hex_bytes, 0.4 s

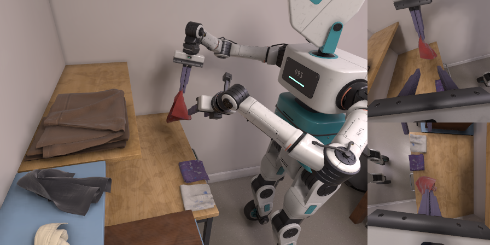R 6 471 979, -17 97 -17, -98 -17 -2, 2. L 71 476 791, -34 63 70, 94 23 24, 58. Base. Camera 1575, 1 55 83, 100 -3 0

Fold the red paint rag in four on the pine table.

8738226C0770718595FFF9177457BB7C188A7CD86E800800800
